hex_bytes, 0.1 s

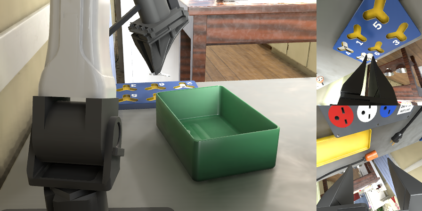R 564 152 569, -43 75 50, -90 -31 -30, 75. L -11 206 698, 32 92 23, -57 -1 82, 11. Camera 267, -1 38 93, 100 1 0

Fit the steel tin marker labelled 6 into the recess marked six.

80080080080080080000083483186881481C7F6FD4
